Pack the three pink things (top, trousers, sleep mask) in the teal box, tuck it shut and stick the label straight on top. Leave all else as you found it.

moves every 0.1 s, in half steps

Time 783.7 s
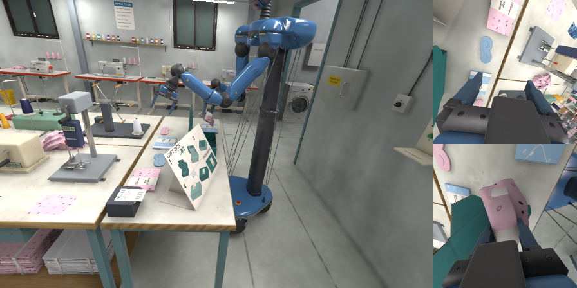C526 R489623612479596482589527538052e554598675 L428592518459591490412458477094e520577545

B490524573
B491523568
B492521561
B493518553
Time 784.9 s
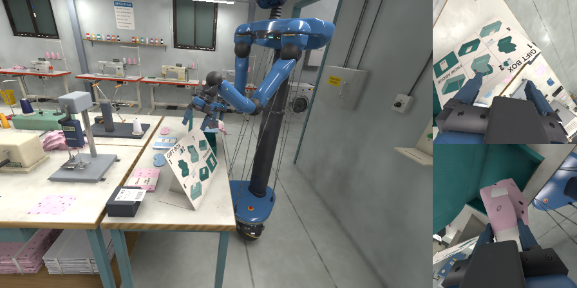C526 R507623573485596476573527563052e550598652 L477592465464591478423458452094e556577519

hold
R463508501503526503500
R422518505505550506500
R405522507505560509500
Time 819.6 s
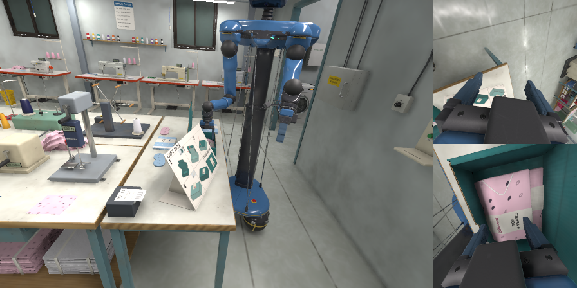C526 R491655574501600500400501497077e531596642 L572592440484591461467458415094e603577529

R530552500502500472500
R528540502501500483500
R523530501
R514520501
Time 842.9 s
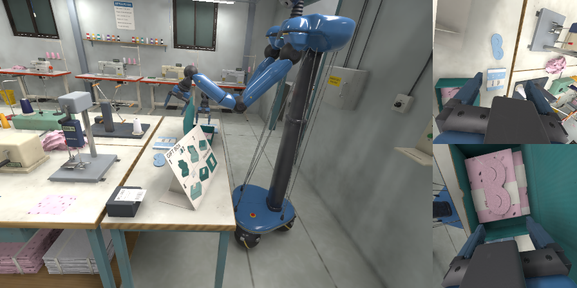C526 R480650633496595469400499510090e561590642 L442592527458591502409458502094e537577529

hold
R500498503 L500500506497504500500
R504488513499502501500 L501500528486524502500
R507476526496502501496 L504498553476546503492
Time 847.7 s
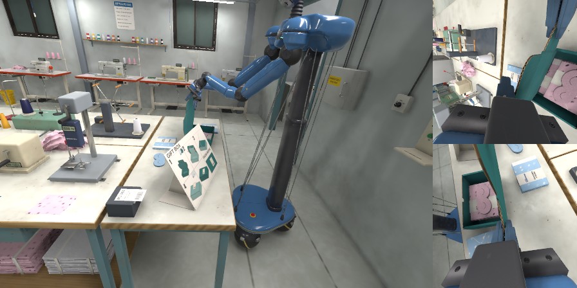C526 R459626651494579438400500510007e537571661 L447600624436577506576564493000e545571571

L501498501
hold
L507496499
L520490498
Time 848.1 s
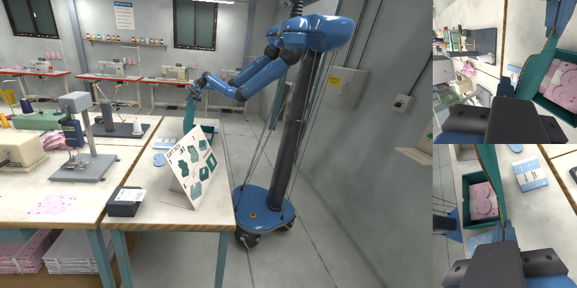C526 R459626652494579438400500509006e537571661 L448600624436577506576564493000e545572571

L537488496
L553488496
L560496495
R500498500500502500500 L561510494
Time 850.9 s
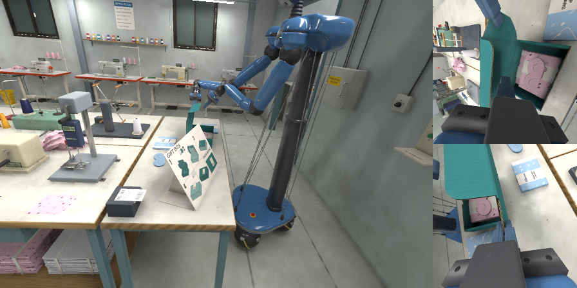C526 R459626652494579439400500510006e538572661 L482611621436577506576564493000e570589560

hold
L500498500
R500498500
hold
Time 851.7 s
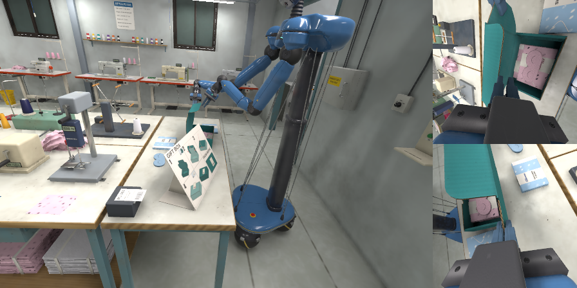C526 R460626652494579439400500510006e538572660 L480605610449586510585551493009e566589557

L471478395512506457540
L461500396515506460540
L455516401519508461540
L447518405523508466540
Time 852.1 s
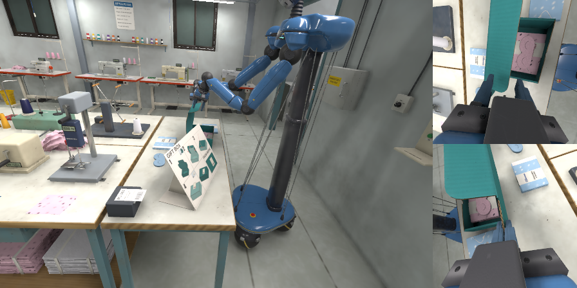C526 R459626652494579439400500510006e538572660 L470606587478595524597524493048e553586549

L440512409527508470540
L437512414534508472540
L435516418537506475540
L444524432535504479532
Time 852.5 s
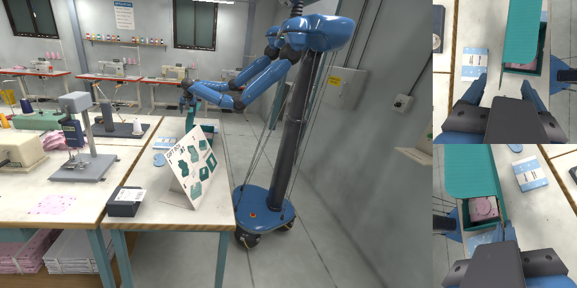C526 R459626652494579439400500510006e538572660 L458609571497589545599508491076e537577537

L455530444534504483500
L469538469528502489500
L490546509
L504552537501498499491
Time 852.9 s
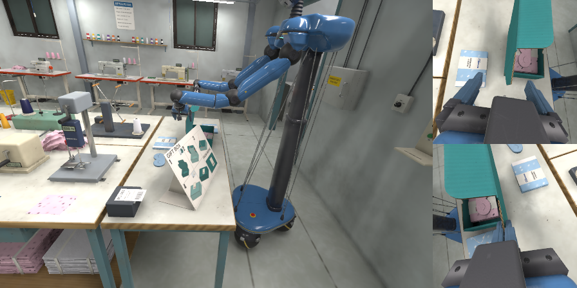C526 R459626651494579439400500510006e538572660 L451619566506578562600500490094e528568530

L508548539
L506532527499500501460
L502514511499500501460
L500504503500500500460
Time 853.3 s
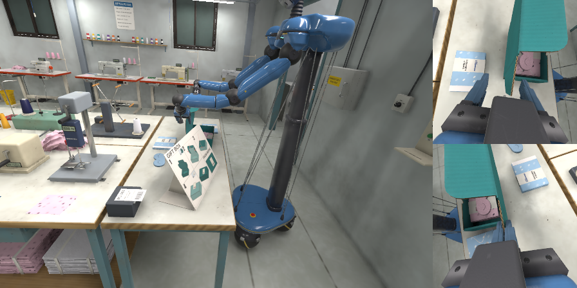C526 R459626652494579439400500510006e538572660 L452625570506579561600500490068e528568532

L500500500500500500460
L500498500500500500460
L501498501500500500460
L501498501500500500460
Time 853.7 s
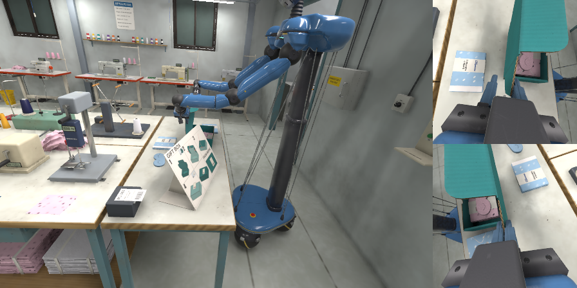C526 R459626651494579439400500510006e538572660 L452625571506579561600500490026e528568532

L501500499500500500467
hold
hold
hold
hold
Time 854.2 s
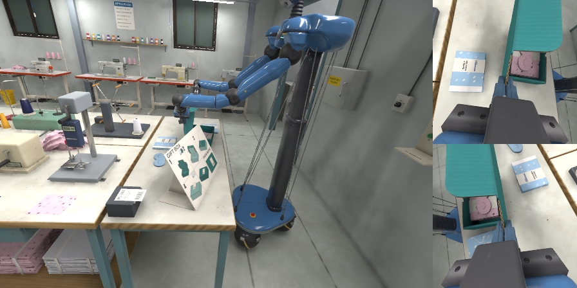C526 R459626652494579439400500510006e538572660 L452625570506579561600500490006e528568532

R504500499500514500500 L504500499500486500500
R511500498500528500500 L510500499500470500500
R517500495500540500500 L517500501500460500500
R519498494500548500500 L521500503500454500500
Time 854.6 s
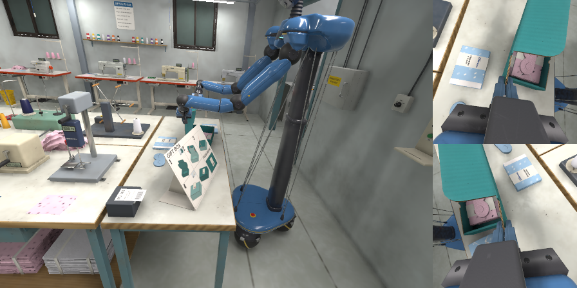C526 R461626651483579441404500528006e546580658 L453625570494579561600500509006e537577532

R519498491500552500500 L522502504500448500500
R518500490499554499500 L519502507500446500500
R516500488497554500500 L519502510500446497500
R515500487499554501500 L519502512501446499500
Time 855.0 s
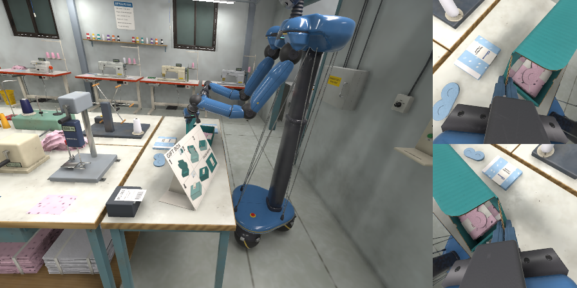C526 R465626650463579451420500560007e563590651 L457625571473579555590501543006e554588534

R517500483498554504500 L519504512503444503500
R520502480498554507500 L523506514503444506500
R521504479498554510500 L526508514502446509500
R523506477498554513500 L527510516505446512500
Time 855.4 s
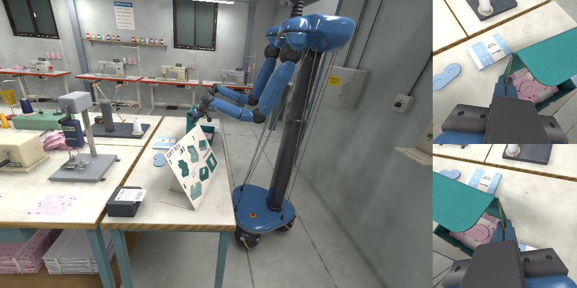C526 R469626646441576473456498590007e580596643 L463625574447576538561503579006e571595536

R521508479498552515500 L525512516506446513500
R523512477496548517500 L526514514506448516500
R522514470495544518500 L527518506509452519500
R519516459493540519500 L529520493510454520500
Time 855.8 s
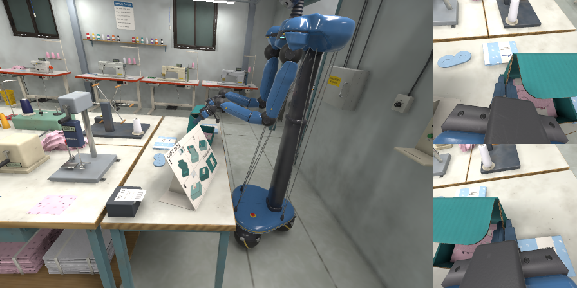C526 R474627642426567494490497599007e598598639 L468627577429567519529504595006e585597535

R518516439495530521500 L531520469510458520500
R516516424495518521500 L534520445510464520500
R515518414496504522500 L537522427507474523500
R515520412497496524500 L539524417504480526500
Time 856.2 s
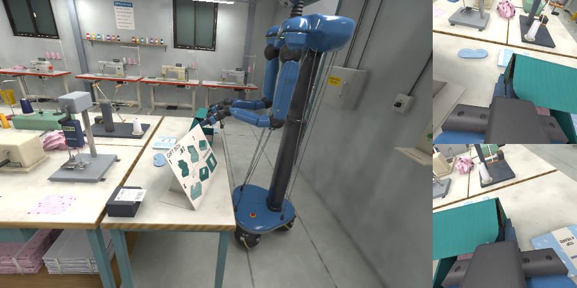C526 R478631626414550507510502599006e606598641 L476631566414551500499498600006e598598529

R518524415499492525500 L539524417501484526500
R517524426499490525500 L535526426499488525500
R517524450499492525500 L530526449499492525500
R517524474499496523500 L524524473500494524500
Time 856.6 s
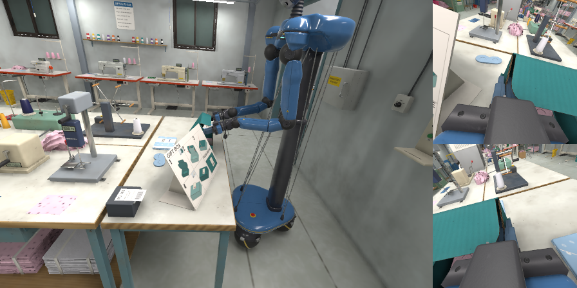C526 R482636611405532502504504600006e607597643 L484636551406532493491497600006e610597524

R516526488499498523500 L519526486500496524500
R514526495499500523500 L516526494499498523500
R514528501499500523500 L514526498499500523500
R511526501499500523500 L513524499499500523500
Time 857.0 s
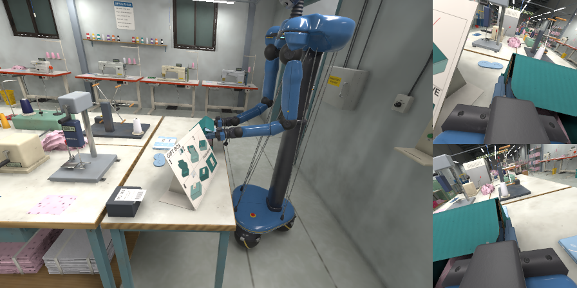C526 R485640609401516501502505600007e606598643 L487640550402517491490496599006e610596524

R510524499498500518500 L510522499500500521500
R507516499498500513500 L505514503502500514516
hold
hold
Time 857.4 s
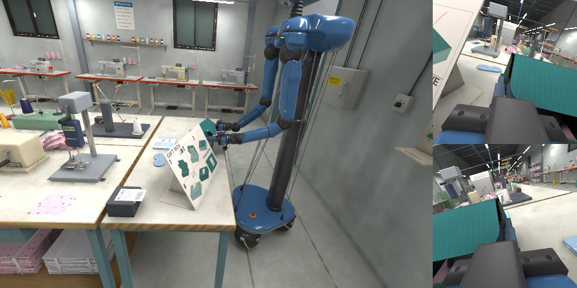C526 R487644609400503501501506600006e603598641 L489645550400504491491495599006e606597525

hold
hold
hold
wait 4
L500502500
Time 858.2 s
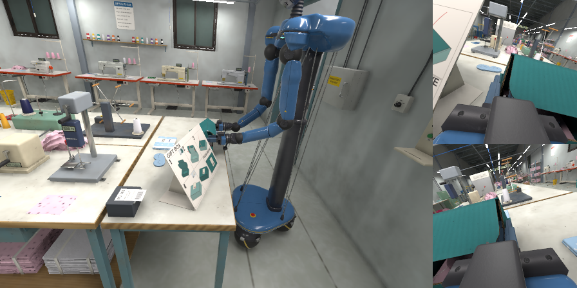C526 R487644609400503501501506600006e603598641 L489644550400504491491494599022e607597525

hold
hold
hold
L523500501
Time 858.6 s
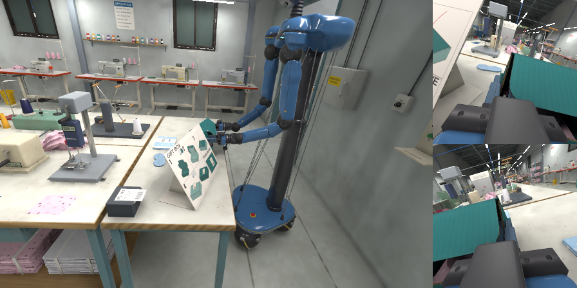C526 R487644609400503501501506600006e603598641 L490645550400504491491494599022e606597525

L551498503
L578498506
L587496508497498500500
L559496501487490485500
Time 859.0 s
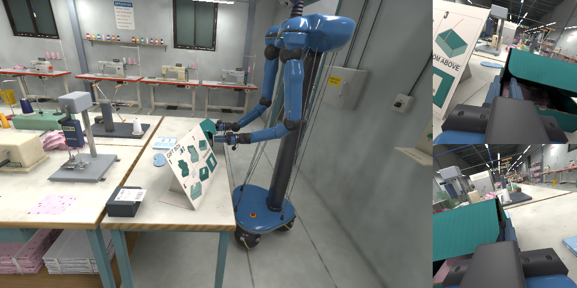C526 R487644609400503501501505600006e603598641 L506644551401506490489497599022e613595516

L523498496475480469507
L509500498467476457500
L508498500463478453516
L512494505460486450500
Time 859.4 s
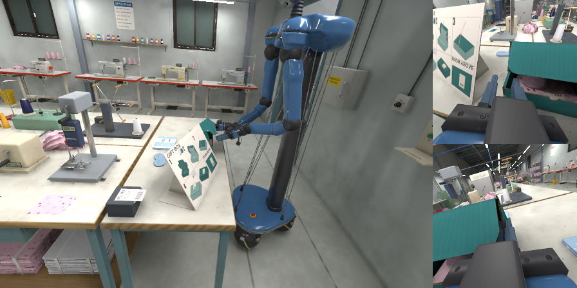C526 R487644609400503501501505600006e603598641 L509643550410531469478527594038e611595513

L515490511461492447516
L513482521465500446500
L511476528468508446510
L505474533470518446500
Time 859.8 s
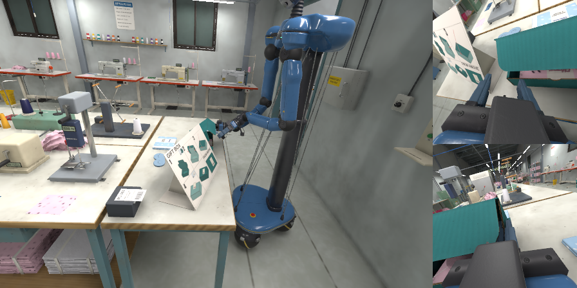C526 R487644609400503501501505600006e603598641 L512640554424552460493554584058e607596517

L499472535475526445500
L492468536479532446500
L485468537484536450500
L478470538487542453500
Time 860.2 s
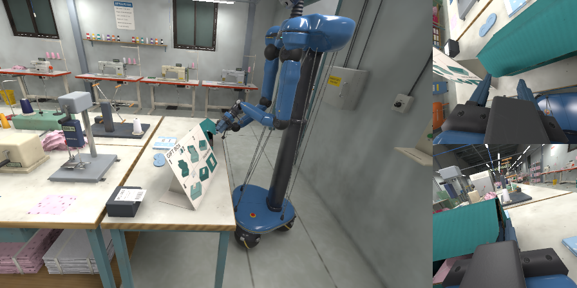C526 R487644609400503501501505600006e603598641 L510633563443576468541560568058e601598525

L474472540490546456500
L470474538494550457500
L467476538497552460500
L465476536499552463500
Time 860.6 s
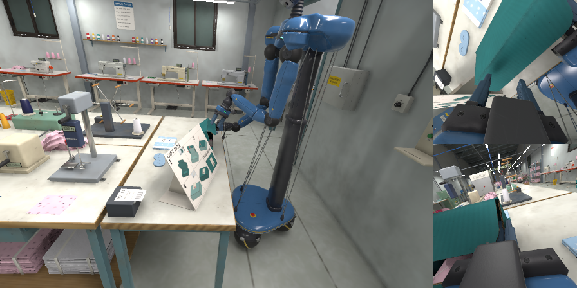C526 R487644609400503501501505600006e603598641 L503627572461590482580543542058e589598535

L465478536503554465500
L465482536505556466500
L464484535506554468500
L472506525506538476500
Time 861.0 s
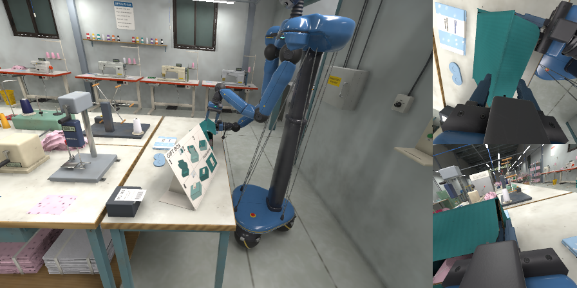C526 R487644609400503501501505600006e603598641 L496624579479598497597522510058e574595543

L482538510
L492548500
L496536498
L497520500
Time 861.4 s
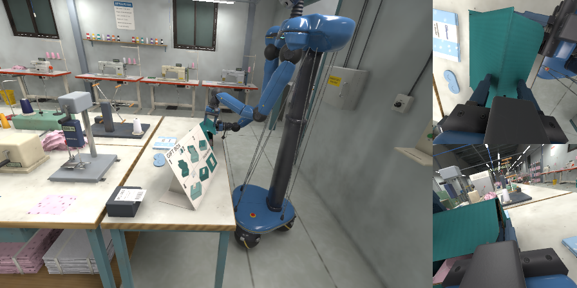C526 R487644609400503501501505600007e603598641 L494633580483599499598517504058e572594543

hold
hold
R500500500499500499516
R504500499
R524500497
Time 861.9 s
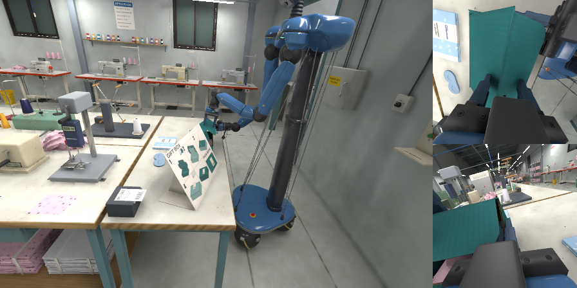C526 R487644609400503501501505600006e603598642 L493633580483598499598518504058e572594543

R550500499
R577498499
R586496501503502497500
R556504512514510482500
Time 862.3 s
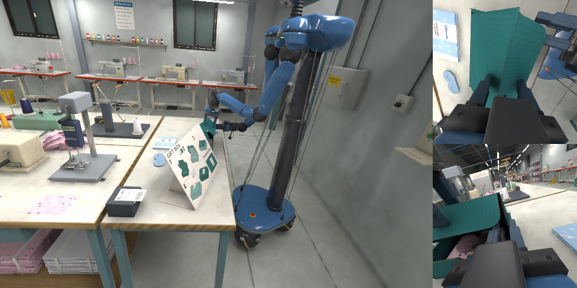C526 R502644609400505502502505600022e612596650 L493633580483598499598517504058e572594543

R517514519528516465496
R495516521535516455500
R489514521537512451490
R489512521538506450500
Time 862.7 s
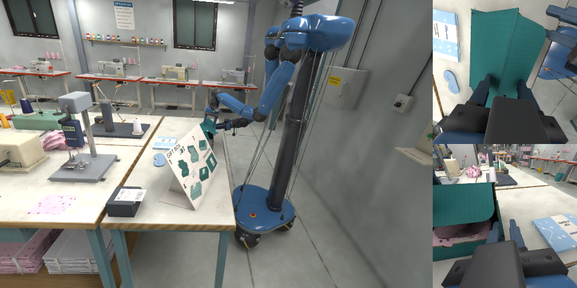C526 R503647614407533517510479597017e613596652 L493633580483598499598517504058e572594543

R489510521537500448491
R487510522536492447500
R487508522533484447494
R490508519528476448500
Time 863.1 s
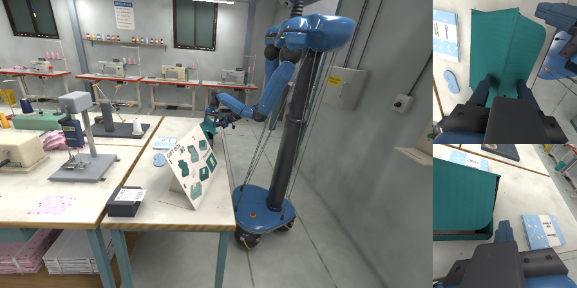C526 R501649618422557525495455589000e610597647 L493633580483598499598518504058e572594543

R491506516523468450500
R488504513518458454500
R484500509512452460500
R480498502506448465500
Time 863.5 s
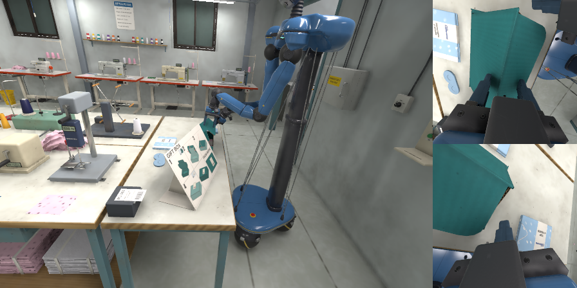C526 R498650621443581515450451572000e605598641 L493633580483598499598517504058e572594543

R476498497502442469500
R472498496497440476500
R468500494494438481500
R465500494491438487500
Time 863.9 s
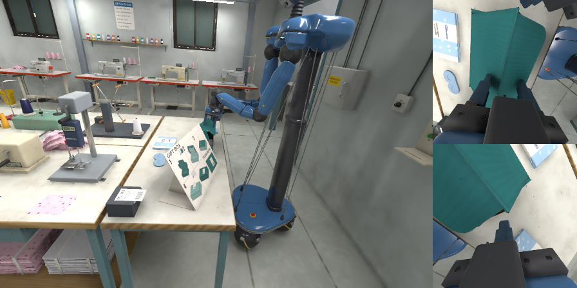C526 R491650621458590491416465542000e595598638 L493633580483598499598518504058e572594543

R466500495486438491500
R466500495482438492500
R466498495479442495500
R477498499485462498500
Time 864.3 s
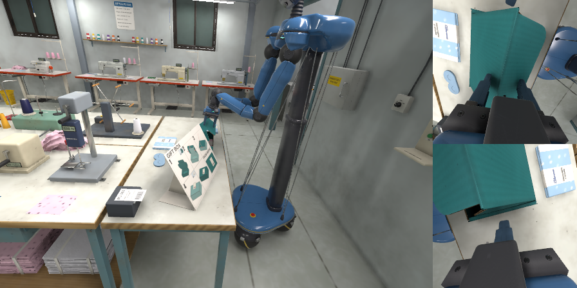C526 R484650619474589463404473503000e579596639 L493633580483598499598518504058e572594543

R493498501494484500500
hold
hold
R504518483500504500500 L503500497500504500500
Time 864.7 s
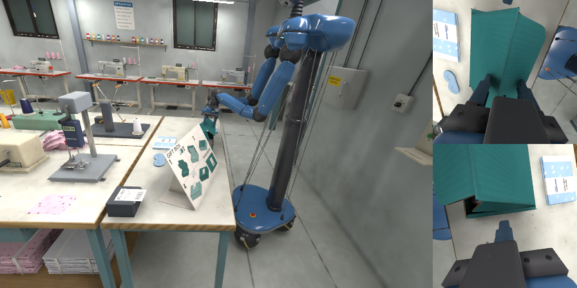C526 R483650620477588459404474497000e576595640 L493633580482598499598518504058e572594543

R506534471500508500500 L505500493500508500497
R503536473 L503502495501506507497
R497528481 L502504496499502517500
R496514490 L501510499500500530495
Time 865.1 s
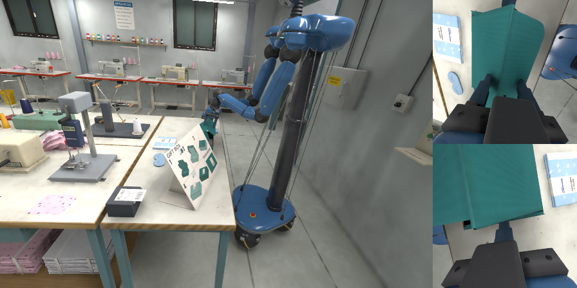C526 R483656615476588460403474500000e576595638 L494633579479598500598521500057e576595541

R500504497 L503516500501500540495
L503520500499500544500
L501526499500500543500
R500504500501500499500 L499532499501500537500
